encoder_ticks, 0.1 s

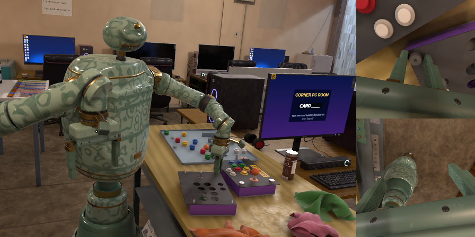R joints -41 77 70 131 157 -146 114, 274 -436 1111, 0 1 -100, -40 -92 -1, 110. L joints 70 37 -79 102 103 -108 -85, 450 163 905, 0 0 -100, -4 -100 0, 27. Torso joints 362. Base. Camera 742 -1028 1463, -37 89 -27, 91 40 7
1583,2926,2840,3540,3838,384,3344,110,2839,2473,1148,3212,3225,819,1086,27,362,0,0,2048

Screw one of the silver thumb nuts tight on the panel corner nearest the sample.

1583,2926,2840,3540,3838,384,3344,110,2859,2476,1122,3213,3226,842,1388,27,362,0,0,2048
